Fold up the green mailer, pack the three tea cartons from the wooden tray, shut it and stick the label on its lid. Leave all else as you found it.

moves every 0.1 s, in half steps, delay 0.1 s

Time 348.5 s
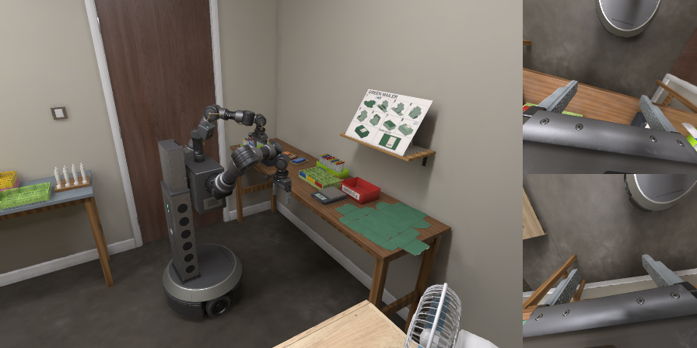C524 R531705621500600500448500585110e484628578 L502678730500600500448500585110e428613742

hold
R500498500 L500498500
R500492500e500494500 L500494500e500494500
R500486500e500486500 L500486500e500486500
R498478501e500478500 L498478501e500478500
R498472501e500472500 L498472501e500470500
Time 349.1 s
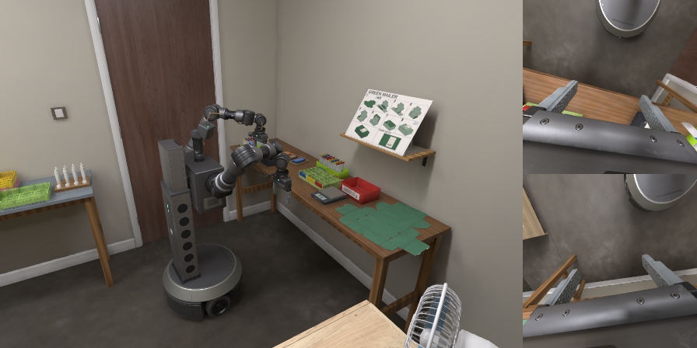C524 R531703621500600500448500585110e484626578 L502676730500600500448500585110e428611742

R498466501e500464500 L500466500e500464500
R500460500e500458500 L500458500e500458500
R500452500e500454500 L500452500e500456500
R500446500e498452501 L500446500e499454498
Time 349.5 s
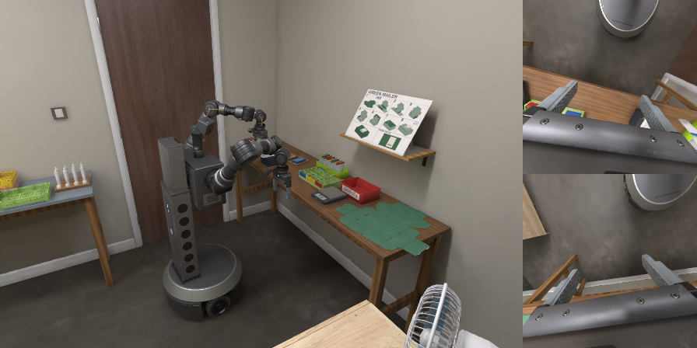C524 R531696621500600500448500585110e484618578 L502669730500600500448500585110e428603742

R500444500e497450503 L500444500e498454496
R500450500e499452503 L498452501e499456498
R500452500e498454501 L498454501e500456500
R500456500e500456500 L500456500e500456500
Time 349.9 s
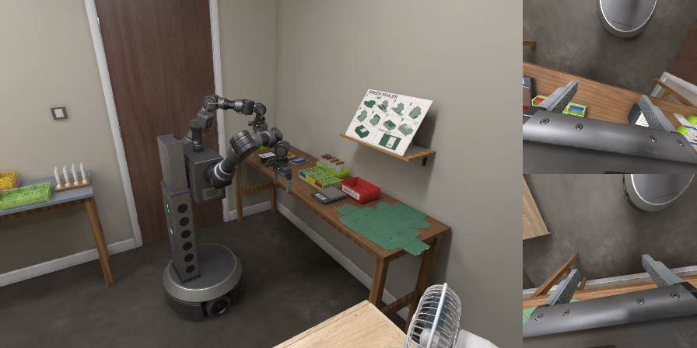C524 R531685621500600500448500585110e484608579 L502658730500600500448500585110e428594741

R500456500e500456500 L500456500e500456500
R500456500e500456500 L500456500e500456500
R498456501e502456499 L498458501e501456502
R498456501e500456500 L498456501e500454500
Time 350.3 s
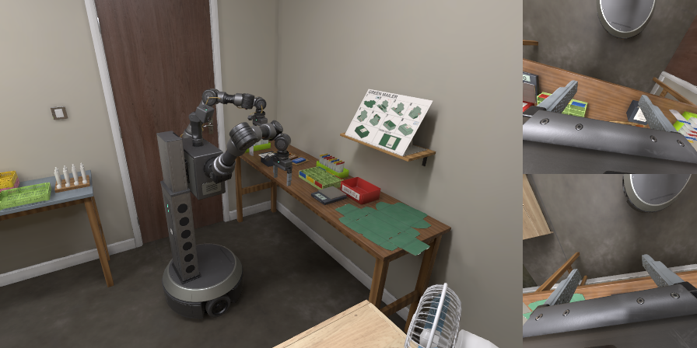C524 R531676621500600500448500585110e484599579 L502649729500600500448500585110e428585741

R500458500e502456499 L500456500e500454500
R500454500e500454500 L500454500e500454500
R500452500e500454500 L500452500e500454500
R500452500e500454500 L500454500e500454500
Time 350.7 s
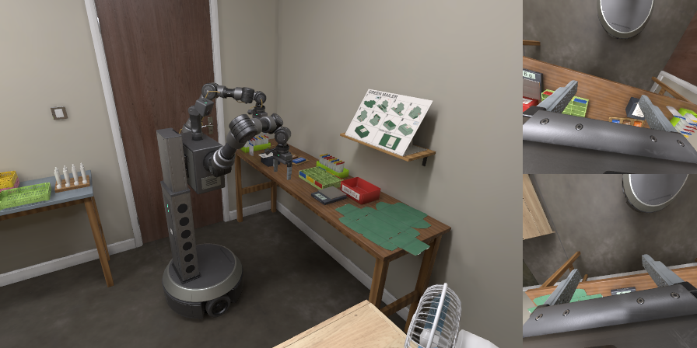C524 R531667621500600500448500585110e484590579 L502640729500600500448500585110e427576741

R500456500e502456499 L499456503e500454500
R500454500e500454500 L498454501e500454500
R498456501e500454500 L500454500e500454500
R499456503e500454500 L500456500e500454500
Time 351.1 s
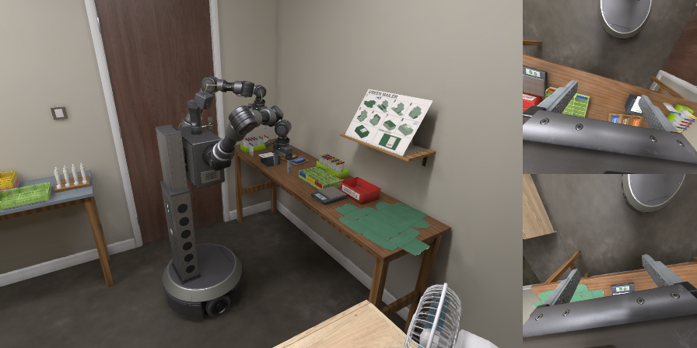C524 R531658621500600500448500585110e484581579 L502631730500600500448500585110e427566741

R500454500e500454500 L500454500e500454500
R500454500e500454500 L500454500e500454500
R500452500e500454500 L500452500e500454500
R500454500e500456500 L498456501e501454502
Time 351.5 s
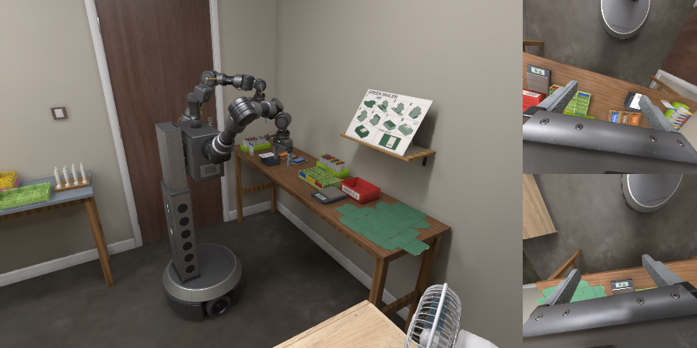C524 R531649621500600500448500585110e484571579 L502621729500600500448500585110e427557741

R500454500e500454500 L498454501e500456500
R498456501e500456500 L500456500e500456500
R498454501e500454500 L501454502e500456500
R500456500e502456499 L500456500e500456500
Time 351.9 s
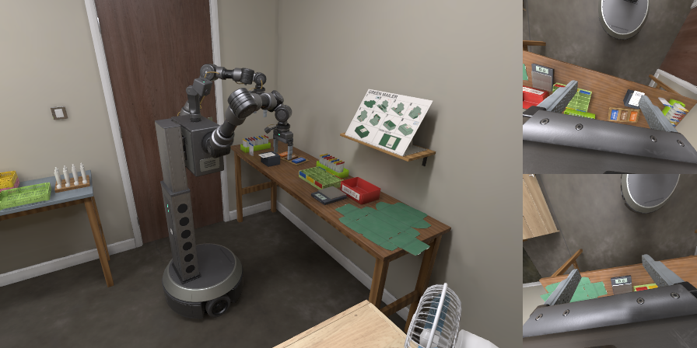C524 R531640621500600500448500585110e484562579 L502612729500600500448500585110e428548741

R500456500e500456500 L500456500e500456500
R500456500e500456500 L500456500e500456500
R500456500e500456500 L498456501e500456500
R500456500e500456500 L498456501e500456500
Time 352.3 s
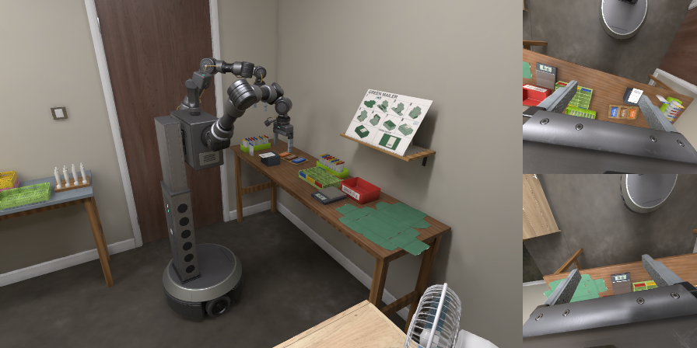C524 R531631621500600500448500585110e484553579 L503603730500600500448500585110e428539741

R498456501e500456500 L498456501e500456500
R498454501e500456500 L500456500e500456500
R501454502e500456500 L500456500e500456500
R501456502e500456500 L500456500e500456500
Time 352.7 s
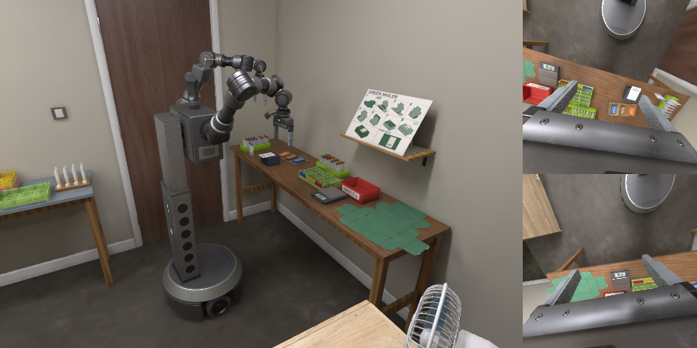C524 R531622621500600500448500585110e484545579 L502595729500600500448500585110e428530741

R500458500e500456500 L500456500e500456500
R498456501e500456500 L500456500e500456500
R498458501e502458499 L498458501e501456502
R500460500e503458497 L498462501e502456504
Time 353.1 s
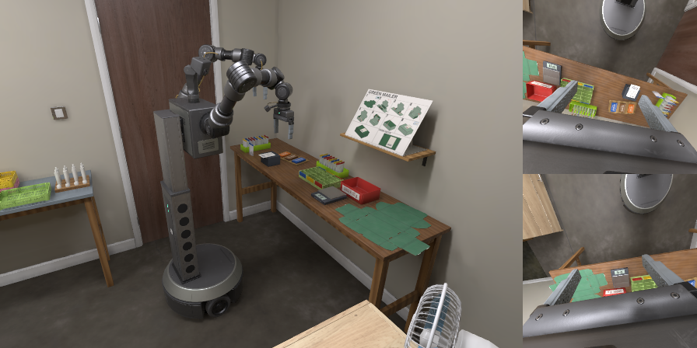C524 R531613621500600500448500585110e484536579 L503586729500600500448500585110e428522741

R500468500e507462495 L498468501e502456506
R500476500e503472497 L501476502e501468502
R500484500e502482499 L501482502e500480500
R500490500 L500490500e499492498
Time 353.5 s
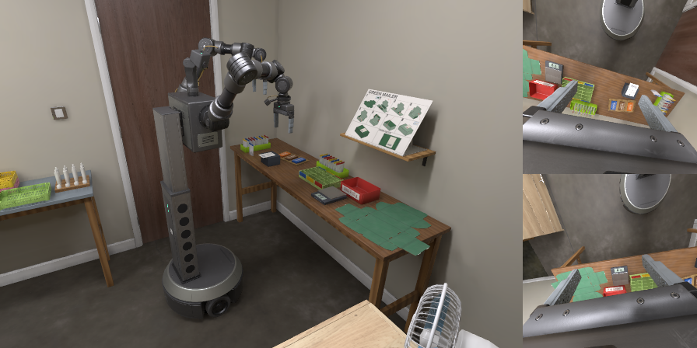C524 R531607621500600500448500585110e485530578 L502580730500600500448500585110e428515742

hold
hold
R498498501
hold
hold
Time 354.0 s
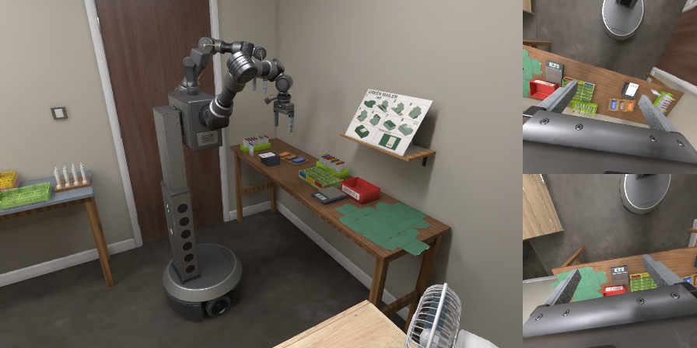C524 R531606621500600500448500585110e484529578 L502579730500600500448500585110e428514742

B500500498
B500500493
B500500486
B500500478
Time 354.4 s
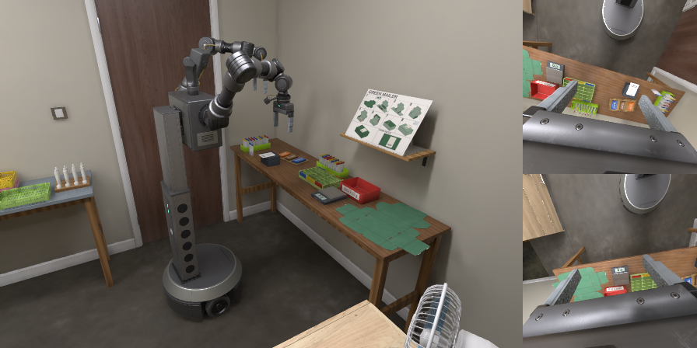C524 R530606619500600500450500586110e482529576 L503579728500600500449500586110e429514741

B500500470
R498500496 B500500463
B500500456
L499500498 B500500451
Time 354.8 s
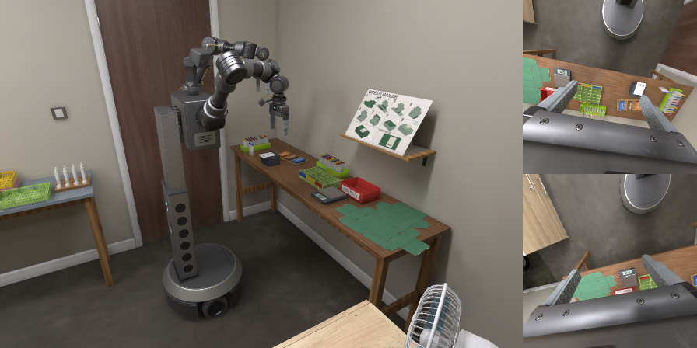C524 R522606605500600500459500591110e470529568 L508579716500600500459500591110e435514738

L499500498 B500500444
B500500440
B500500434
L499498498 B500500430
